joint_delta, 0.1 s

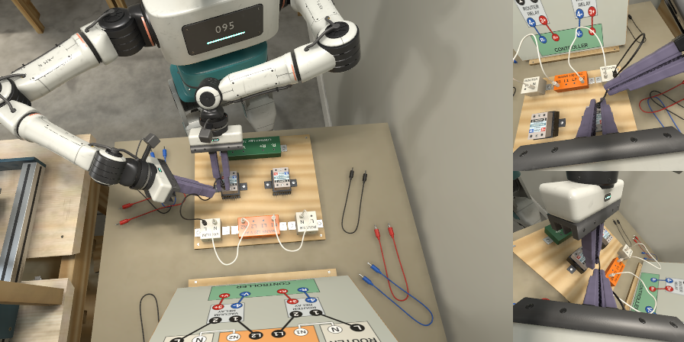R joints 96 72 -100 114 -61 49 -81, 453 -172 131, 21 68 -71, 88 18 43, 2. L joints 103 -5 -102 101 -113 75 -85, 437 -130 101, 52 -15 -84, -29 -96 -1, 11. Torso joints 305. Base. Camera 780 -145 930, -38 13 -91, 36 93 -2

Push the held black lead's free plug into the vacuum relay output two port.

R500500500500500500500501 L493503497498499491494489 B500500500
